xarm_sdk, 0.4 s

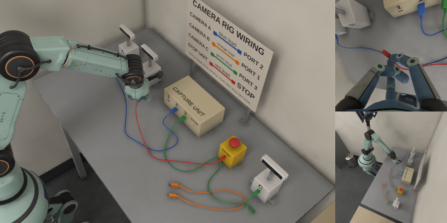R 507 -9 987, 25 28 -93, -61 -70 -38, 12, tips 0 29 103, 6 3 145, -7 3 145. Base. Camera 54 -809 2010, 37 51 -77, 81 -59 0
arm.set_servo_cartesian([506.8, -8.8, 987.4, -157.9, -0.3, -41.2])
arm.set_gripper_position(73)
arm.move_thumb(0.0, 28.5, 102.6)
arm.move_index(5.8, 3.0, 144.9)
arm.move_middle(-6.7, 3.0, 144.8)
base.move(0.0, 0.0, 0.0)

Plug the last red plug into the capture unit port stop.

arm.set_servo_cartesian([501.9, -85.0, 990.6, -158.5, -0.4, -67.0])
arm.set_gripper_position(155)
arm.move_thumb(0.0, 28.5, 102.0)
arm.move_index(-17.6, 1.1, 130.1)
arm.move_middle(16.6, 1.1, 129.9)
base.move(0.1, 0.0, 0.0)
